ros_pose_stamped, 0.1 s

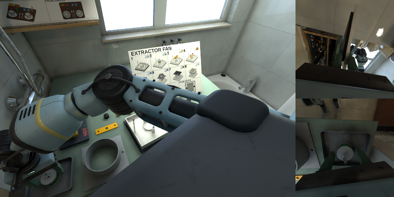R 428 121 34, -1 0 -100, 6 100 0, 64. L 211 388 23, 87 -50 0, 0 1 100, 16. Base. Head -39 43. Camera 93 -52 556, 57 -46 -69, -63 -78 0
right_pose: {position: {x: 0.4280, y: 0.1208, z: 0.0337}, orientation: {x: -0.031, y: -1.000, z: -0.002, w: 0.003}}
right_gripper: {position: 0.0640}
left_pose: {position: {x: 0.2107, y: 0.3876, z: 0.0234}, orientation: {x: 0.610, y: 0.357, z: 0.353, w: 0.613}}
left_gripper: {position: 0.0156}
base: {forward: 0.0000, left: 0.0000, turn_left: 0.000}
head: {pan: -0.678, tilt: 0.757}

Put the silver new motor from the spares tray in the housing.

right_pose: {position: {x: 0.4280, y: 0.1208, z: 0.0277}, orientation: {x: -0.031, y: -1.000, z: -0.003, w: 0.002}}
left_pose: {position: {x: 0.2107, y: 0.3874, z: 0.0237}, orientation: {x: 0.609, y: 0.356, z: 0.354, w: 0.614}}
left_gripper: {position: 0.0000}
base: {forward: -0.0001, left: 0.0001, turn_left: 0.000}
